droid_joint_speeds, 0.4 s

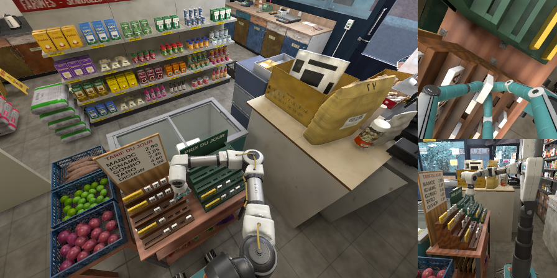R joints 81 44 -88 107 -105 84 64, 489 -115 186, 13 0 -99, -99 0 -13, 10, tips 0 -13 200, 8 6 200, -8 6 200. Torso joints 462. Base. Camera 47 -46 1184, 56 -33 -76, -51 -86 0

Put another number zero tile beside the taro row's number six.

[-0.02, 0.55, 0.03, 0.12, 0.10, -0.07, -0.43, 1.00, 0.000, 0.000, 0.000, 0.000, 0.000, 0.000, 0.000, 0.000, 0.000, 0.000, 0.000, 0.000, 0.000]
